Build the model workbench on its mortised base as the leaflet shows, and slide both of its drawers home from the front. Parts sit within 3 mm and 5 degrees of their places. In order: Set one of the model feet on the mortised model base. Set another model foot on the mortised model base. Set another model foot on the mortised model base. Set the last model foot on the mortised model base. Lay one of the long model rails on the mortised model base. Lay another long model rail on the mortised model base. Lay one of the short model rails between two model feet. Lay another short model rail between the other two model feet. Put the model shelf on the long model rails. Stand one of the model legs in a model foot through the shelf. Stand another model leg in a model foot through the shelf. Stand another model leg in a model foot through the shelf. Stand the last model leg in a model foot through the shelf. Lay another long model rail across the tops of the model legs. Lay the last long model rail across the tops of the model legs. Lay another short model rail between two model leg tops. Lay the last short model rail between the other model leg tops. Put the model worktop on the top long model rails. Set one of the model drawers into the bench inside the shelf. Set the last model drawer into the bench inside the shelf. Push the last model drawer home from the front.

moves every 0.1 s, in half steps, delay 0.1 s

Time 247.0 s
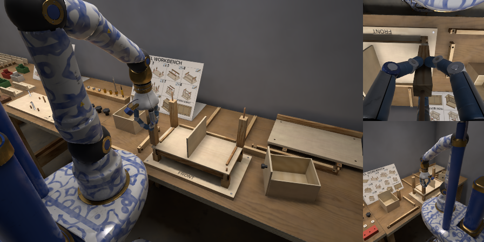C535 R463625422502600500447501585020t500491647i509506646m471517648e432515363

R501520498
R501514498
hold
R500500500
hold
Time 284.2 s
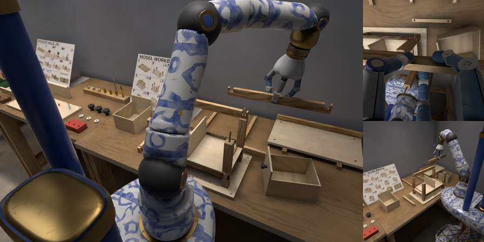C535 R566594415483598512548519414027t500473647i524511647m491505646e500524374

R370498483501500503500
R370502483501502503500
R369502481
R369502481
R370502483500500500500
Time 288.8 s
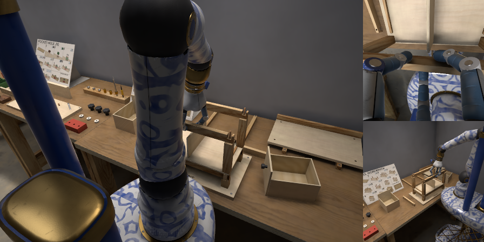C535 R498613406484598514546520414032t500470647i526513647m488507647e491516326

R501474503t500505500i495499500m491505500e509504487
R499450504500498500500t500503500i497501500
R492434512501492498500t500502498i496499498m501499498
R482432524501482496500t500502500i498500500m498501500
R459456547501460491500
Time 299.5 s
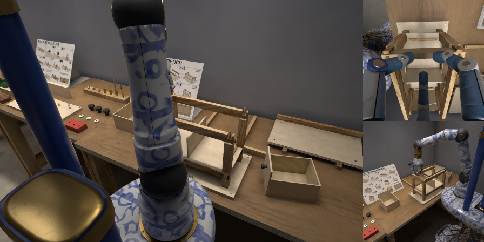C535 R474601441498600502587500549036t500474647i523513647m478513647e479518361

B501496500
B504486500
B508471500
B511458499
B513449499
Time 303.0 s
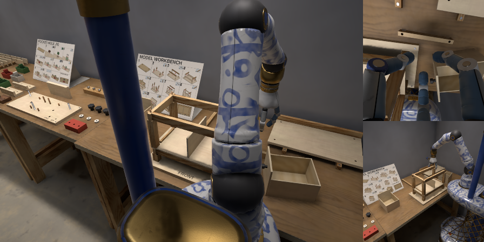C535 R571638428499600500559500419036t500474647i523513647m478513647e530529376

R525616498501518498500
R519596496501514498500
R513568499503510499500
R506536499
hold
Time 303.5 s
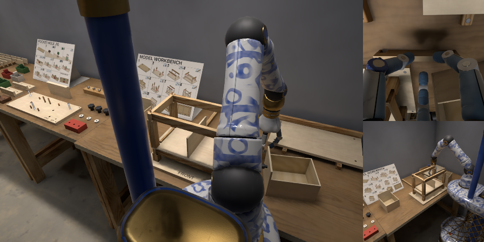C535 R576660428499600500548500413036t500474647i523513647m478513647e536539387

hold
R499498502500500500500
hold
hold
R499520497
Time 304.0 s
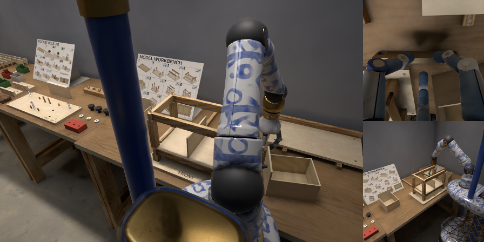C535 R576660428499600500549500413036t500474647i523513647m478513647e536540388

R499538497
R499542497
R498532496
R498518496
hold
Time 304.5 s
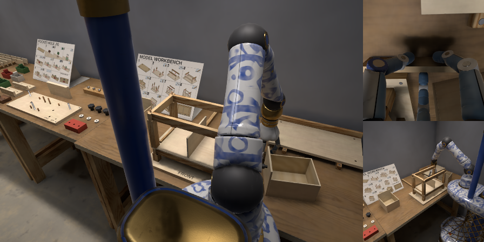C535 R576668427499600500549500413036t500474647i523513647m478513647e538544391

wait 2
Ri499500499m505497501
hold
Rm506497501
Rm508496499
Rm508495498
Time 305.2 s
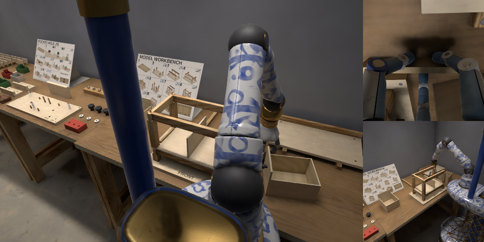C535 R575668427499600500549500413032t500474647i522513646m483510648e538544391

Rm509495497
Rm509495497
Rm509494496
Rm510494495
hold
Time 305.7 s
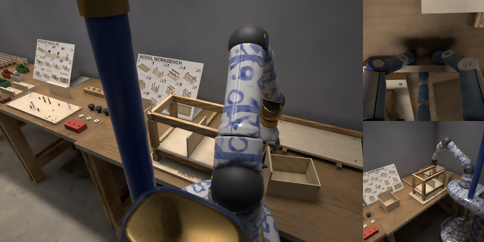C535 R575668427499600500549500413027t500474647i524512646m490506647e538544391

Rt500501499i498502500m508495495
hold
R498494499m507495496
R498470499
R501444498
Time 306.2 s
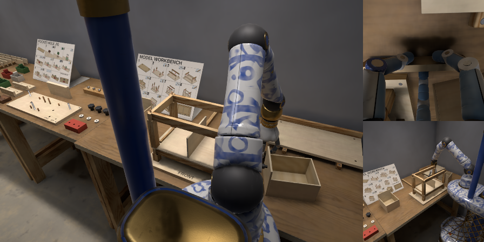C535 R575667427499600500549500413027t500473647i524511647m491505646e537542390

R501422498
R500406500
R498390499498496499500
R495378497498494499500
R495370497500492500500
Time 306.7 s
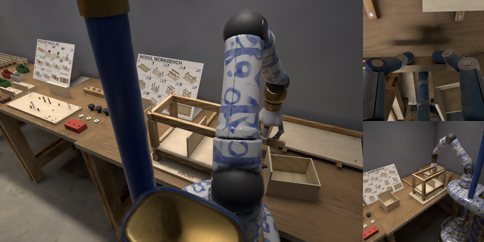C535 R575644427500600500550500413027t500473647i524511647m491505646e531530377

R495370497499492502500
R493372496497492501500
R493372496497490501500
R489372495499486502500
R487382491499480502500
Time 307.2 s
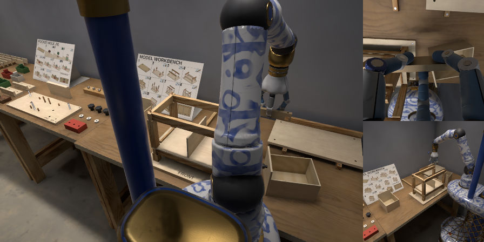C535 R573610426500600501557501418027t500473647i524511647m491505646e528521361

R474410485499464502500
R459444478499446502500
R449474472501432503500
R444494468499426504500
R443502467499422504500
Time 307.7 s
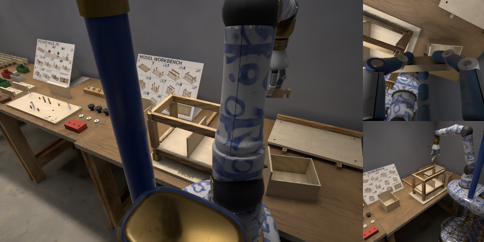C535 R564593420498600501587502450027t500473647i524511647m491505646e527517347

R440502468502422504500
R441504466503422502500
R444508466503424502500
R447518468502426504500
R449528472502434504500
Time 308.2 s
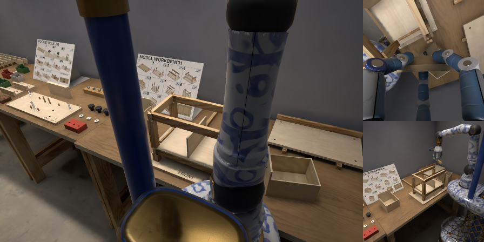C535 R549595411496600502598504519027t500473647i524511647m491505646e527515334

R465538480502454504500
R481542490502474501500
R493528496
R498510499
hold
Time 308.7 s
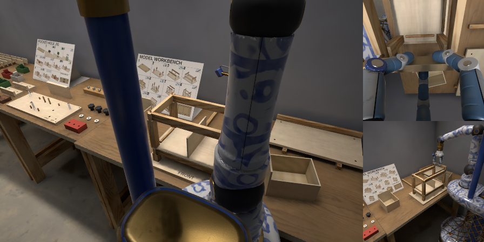C535 R542603407494600502588504547027t500473647i524511647m491505646e527515332

hold
R500502500502500501500
R501506498503500502500
R501510498
R502512501
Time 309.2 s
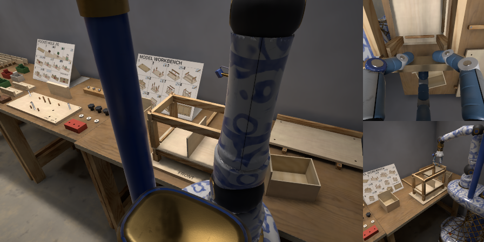C535 R542604407493600503588505547027t500473647i524511647m491505646e527515332

R502510501
R500508500
R498508499
R500508500
R500506500
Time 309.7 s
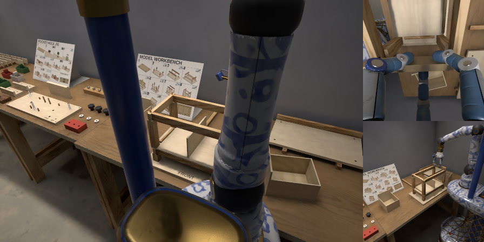C535 R542607407493600503588505547027t500473647i524511647m491505646e527515333

hold
hold
hold
R500514500
R500528500
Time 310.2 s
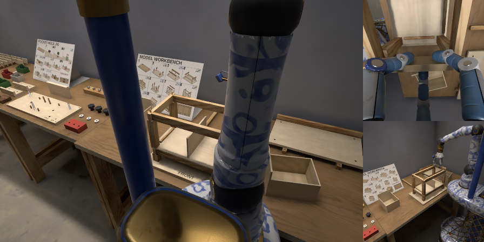C535 R542609407493600503588505547027t500473647i524511647m491505646e527515333

R500528500
R500520500
hold
hold
hold
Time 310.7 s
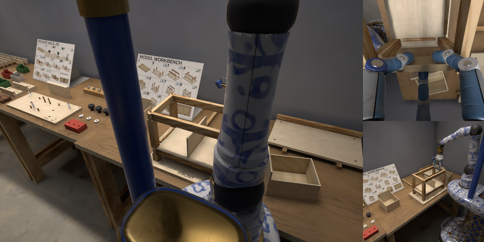C535 R542613407493600503588505547028t500473647i525511647m490506647e526515335

Rt500501500i499501500m504498498
R500500500t500501500i499500500m501500500
Rt500499500i501501500m499500500
Rt500498500i502501500m498501500
Rt500497500i502502500
hold
R500496500t500498500i502501500m499501500
R500476500t500495500i504504500m492505500
R501452503t500497500m487508500
R518434512503498499500t500500499i501503500m486508500
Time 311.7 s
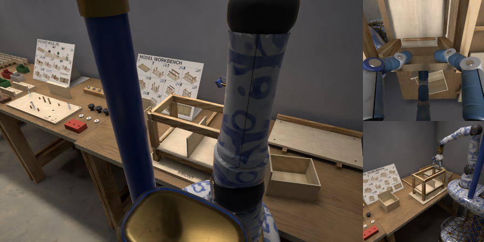C535 R542610408493600503588505547038t500467647i528514647m485509646e527515333

R542430523504494498500t500502500i498501500
R576450538505488496500t500502500i497500500
R599482550504484493500
R609518557505484492500
R607544556508484491500e507520595
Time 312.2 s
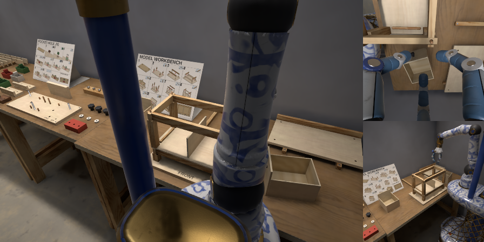C535 R559598417496600506584500555046t500469647i527516647m473515647e528516344

R605560552508484491500e513526597
R603564551507484490500
R603566551507484490500
R603566551508484491500
R603566551508486491500
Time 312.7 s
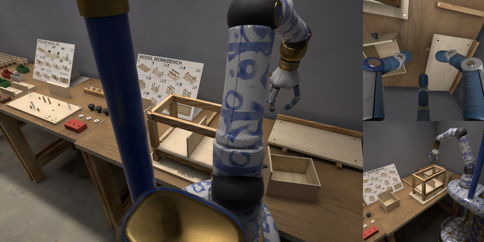C535 R585614431500599511574492566046t500469647i527516647m473515647e535526369

R601566550508486488500
R603568551508484488500
R600566551507484490500
R600566551507484490500
R601566550508486488500
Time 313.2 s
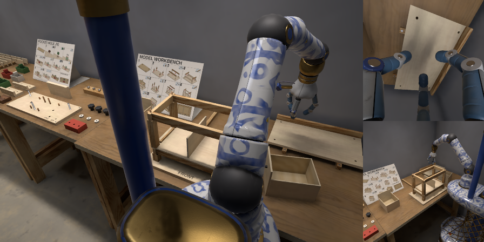C535 R612631445505599516564484575046t500469647i527516647m473515647e553543385

R603566551509486489500
R600566551507484490500
R599564550507484490500
R592562546507486490500
R566550531505492492500
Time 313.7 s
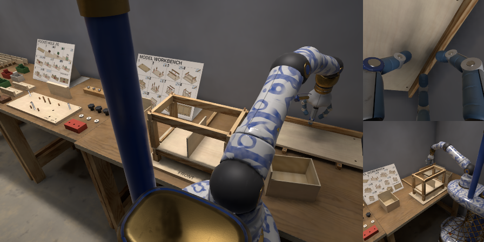C535 R638647458510597522551476582046t500469647i527516647m473515647e574573392

R537538517506496494500
R516520508505498496500
R507508504
hold
hold
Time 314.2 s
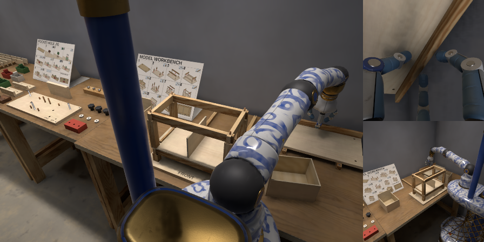C535 R645653462513596524548473583046t500469647i527516647m473515647e578583392

Rt500511500i511506500m490506500
Rt500509503i515508502m485509502
Rt500510502i515508502m485509502
Rt500513499i514508500m485508500
Rt500517496i512507498m488507498
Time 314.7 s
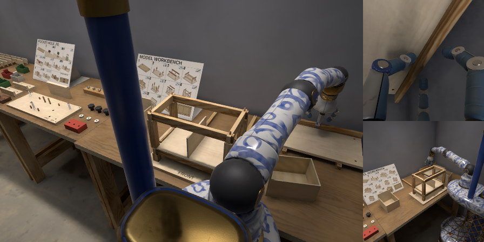C535 R645654462513596525548472583061t500479649i541523649m459524648e578582392

Rt500514496
Rm495503499
hold
Ri501501500
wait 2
R500522500
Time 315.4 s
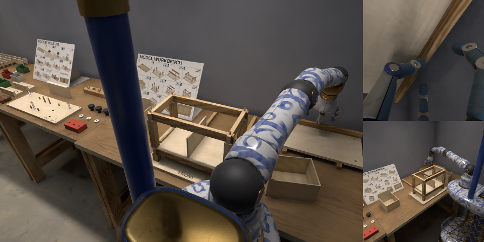C535 R645654462513596525548472583066t500496645i551530647m448530647e578582392

R500542500
R500546500
R500534500
R500520500
hold
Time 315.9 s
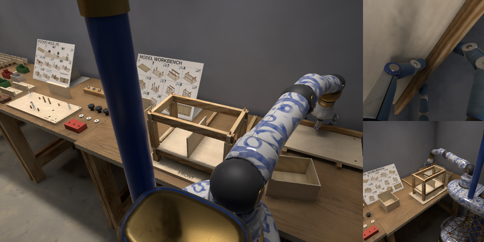C535 R645662462513596524548472583066t500496644i551530647m448530647e578587392

hold
Ri491494500m509495500
Ri484490501m517491501
Rt500499501i484491501m516491501
Ri485491500m515490500
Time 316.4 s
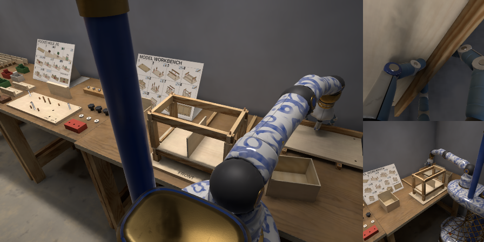C535 R645662462513596525548472583050t500495645i540525648m460525648e578587392

Ri485489498m515488498
Ri485486497m515485496
Ri486483495m514482495
R499506497i488480494m512479494
Rt500504499i489478494m510477494
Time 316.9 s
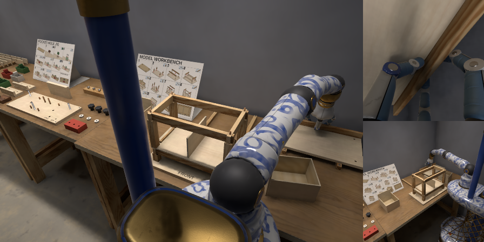C535 R645662462513596524548472583037t500492646i529520647m470520647e579587392

hold
hold
Rt500509495i490491498m512490498
Rt500516490
Rt500524483i488489497
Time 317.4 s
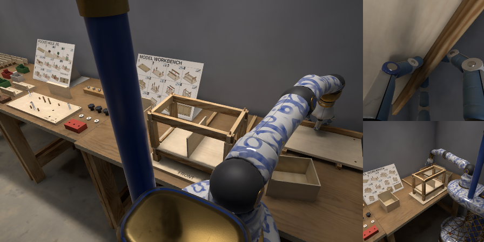C535 R645662462513596524548473583031t500493645i526519648m474519648e579587392

Ri492489498m507490498
Ri496489499m502490499
Ri497489499
Rt500517486i498489499m501490499
Ri499489499m500490500
hold
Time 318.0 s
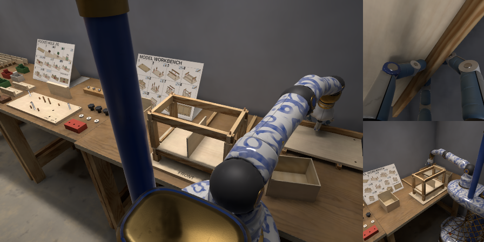C535 R645663462513596524548472583027t500497641i523520649m476520649e578587392

hold
hold
R498482499
R498464496
R496442492
R493430486
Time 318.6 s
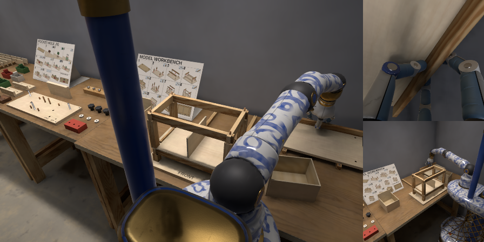C535 R645657461513596525548472583027t500498641i524520649m476520649e577581392

R489422483
R490418482
R490420482
R490422482e484456495
R491430485
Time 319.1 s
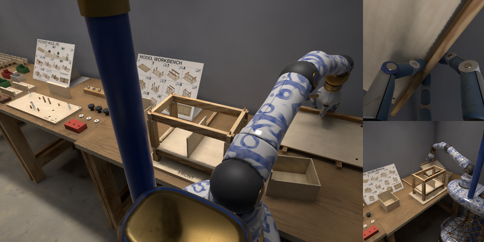C535 R642637457513596525548472583029t500494643i523520649m476520649e573565389

R493442488
R496464492
hold
R498496499
hold
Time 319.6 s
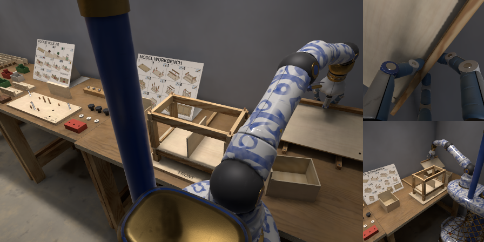C535 R642630455513596525548471583030t500494643i523520649m476520649e571561388

R498490496497500501500
R488468497
R474440495496500502500
R451414492
R431400488495500504500
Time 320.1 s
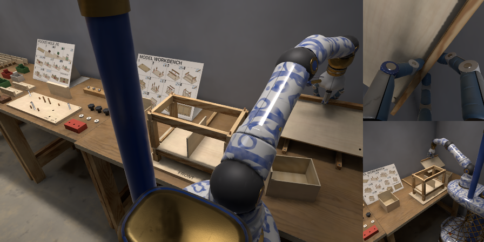C535 R637620455513596524548473583030t500494643i524520649m476521649e567555386

R419394488495500504500
R419394488493500503500
R417394488493500503500
R417394488492500504500
R418394487
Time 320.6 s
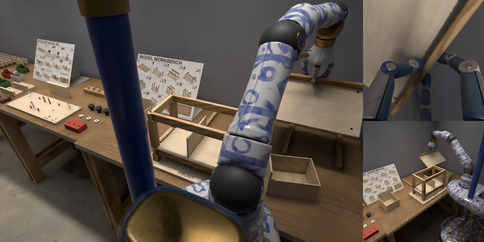C535 R615593452511597521548476584030t500494643i523520649m476521649e552538380

R419396488494500506500
R413400486
R406408486492500504500
R393432485492500504500
R381460484492500504500
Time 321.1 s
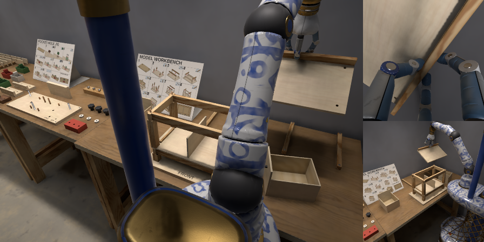C535 R592570448509598518549480585030t500494643i524520649m476521649e540529373

R372484483492500504500
R368496483491500506500
R369504481491500506500
R371506482491500506500
R371504482491500506500
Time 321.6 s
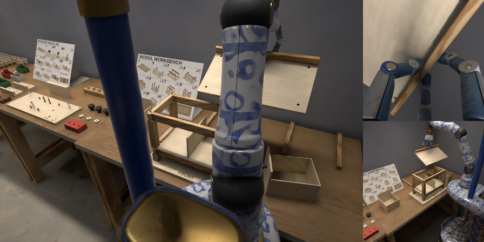C535 R559569443507599513549486586030t500494643i523520649m476521649e526521360

R371504482493500507500
R372508483493500507500
R373514482491500506500
R379526483492500504500
R393538485492500504500
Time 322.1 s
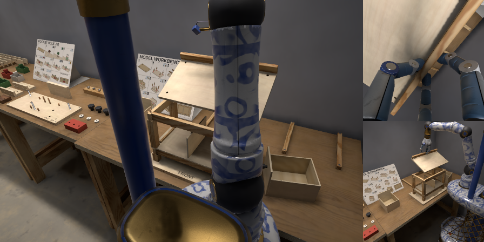C535 R525574438504600508550491586030t500494643i523520649m476521649e520518353

R431542488
R467542495
R491524499498500503500
R498508499
hold
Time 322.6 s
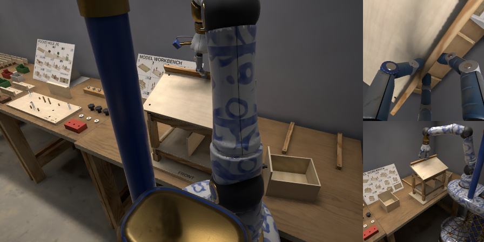C535 R515583437503600506550493586030t500494643i523520649m476521649e518518352

hold
hold
hold
R499506497
R499520497
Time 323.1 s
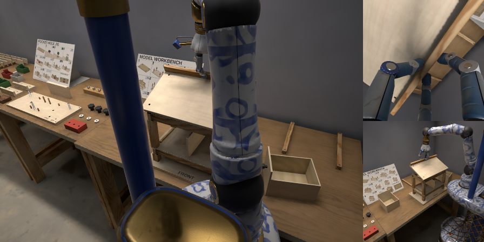C535 R515583437503600506550493586030t500494643i523520649m476521649e518518352

R501528503
R506530509
R508532513e490506515
R507534512
R503534509
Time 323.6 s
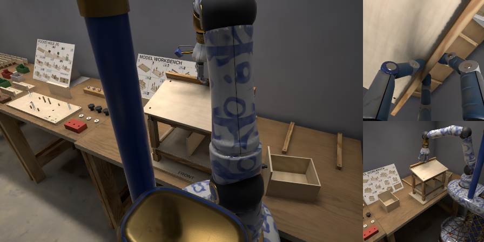C535 R516592439502600505550494586029t500495642i523520649m476521649e517519355

R504532508
R506528506
R502522504
R502512501
hold
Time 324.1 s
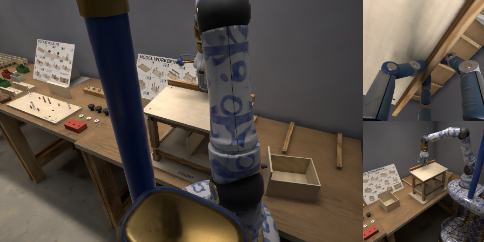C535 R517599441502600505550494586028t500497641i524520649m476521649e516520358

hold
hold
R500506500
R502514501
R503518502
R502516501
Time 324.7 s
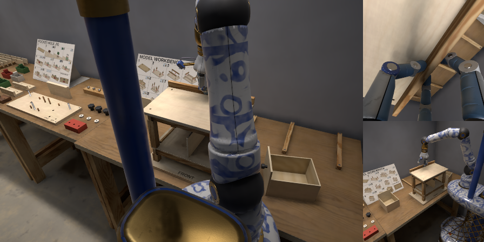C535 R518602441502600505550494586028t500498640i524520649m476521650e516520359

R500510500
hold
hold
Rt500500498i510506500m490506500
Rt500491500i519511501m481511501
Rt500489500i520511502m480511502
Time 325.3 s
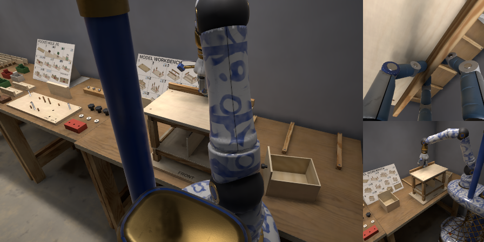C535 R518604441502600505550494586034t500497640i527523649m472524650e516521359

R502500501501500498500t500489500i520511500m480511500
Rt500497503i512504497m488504497
Rt500500505i506499497m493499497
Rt500501505i503496497m496497497
Rt500500504i501497499m500496498
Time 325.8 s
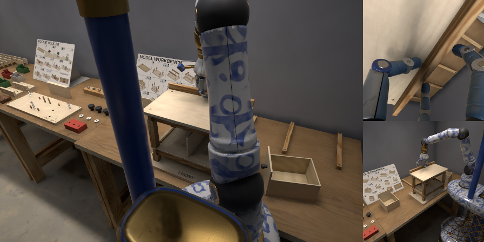C535 R518604441503600506550494586071t500488644i549532648m450533649e516521359

Rt500499502i501498499
Rm501498499
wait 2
R502480501
R502458501
R502444501
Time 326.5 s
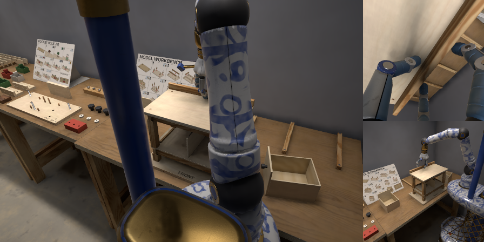C535 R518600441503600506550493586070t500487646i550529647m450529647e516520358

R500442500
R500462500
hold
hold
hold
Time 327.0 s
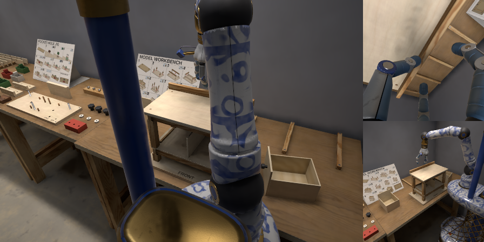C535 R518592441503600506550493586070t500487646i550529647m450529647e517520357

B499500500
B492500500
B478499500
B463499500
B451500500
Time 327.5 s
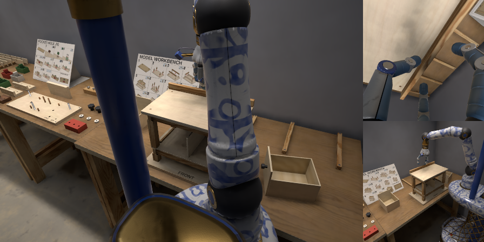C535 R514592434503600506550494586070t500487646i550529647m450529647e513520350

B445500500
B442500500
B445500500
B453500499
B465499500
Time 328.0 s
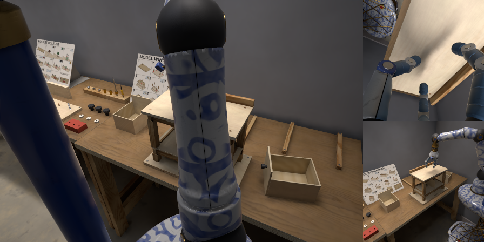C535 R500592409503600506550493586070t500487646i550529647m450529647e499520326

B480499500
hold
hold
hold
hold
